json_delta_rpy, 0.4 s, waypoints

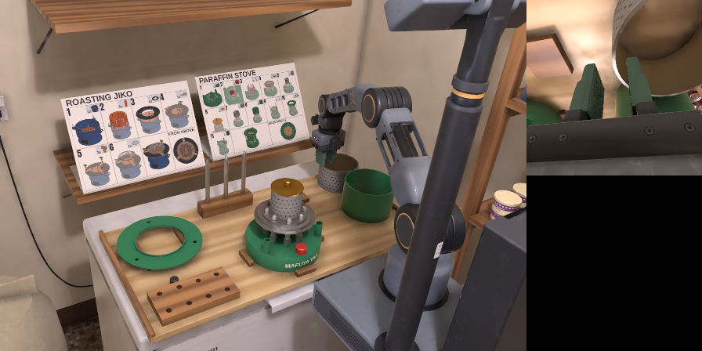R 618 -167 125, 0 0 -100, 0 -100 0, 28. Base. Camera -493 789 925, 72 -47 -52, -52 -85 5

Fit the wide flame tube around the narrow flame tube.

{"arm": {"position": {"x": 1.7, "y": -1.4, "z": -30.7}, "rotation": {"roll": -0.1, "pitch": 0.5, "yaw": -0.5}}, "base": {"forward": 0.1, "left": 0.0, "turn_left": 0.0}}
